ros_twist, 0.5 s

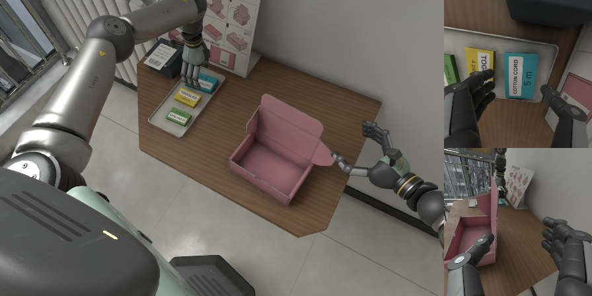R 645 -79 213, 26 93 -26, 95 -19 25, 84, tips 0 -52 145, 23 50 147, 0 50 147, -23 50 147. L 636 496 65, -1 0 -100, 96 28 -1, 80, tips 0 49 145, 23 -48 147, 0 -48 147, -23 -48 147. Base. Camera 171 -116 913, 31 35 -88, 68 -73 -6

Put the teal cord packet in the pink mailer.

right_twist: {linear: {x: 0.000, y: 0.000, z: 0.000}, angular: {x: 0.00, y: 0.00, z: 0.00}}
right_gripper: {position: 0.085}
right_thumb: {thumb_x: 0.000, thumb_y: 0.000, thumb_z: 0.000}
right_index: {index_x: 0.000, index_y: 0.000, index_z: 0.000}
right_middle: {middle_x: 0.000, middle_y: 0.000, middle_z: 0.000}
right_ring: {ring_x: 0.000, ring_y: 0.000, ring_z: 0.000}
left_twist: {linear: {x: 0.020, y: -0.003, z: -0.061}, angular: {x: 0.00, y: 0.00, z: 0.05}}
left_gripper: {position: 0.081}
left_thumb: {thumb_x: 0.000, thumb_y: 0.000, thumb_z: 0.000}
left_index: {index_x: 0.000, index_y: 0.000, index_z: 0.000}
left_middle: {middle_x: 0.000, middle_y: 0.000, middle_z: 0.000}
left_ring: {ring_x: 0.000, ring_y: 0.000, ring_z: 0.000}
cmd_vel: {linear: {x: 0.000, y: 0.000}, angular: {z: 0.000}}
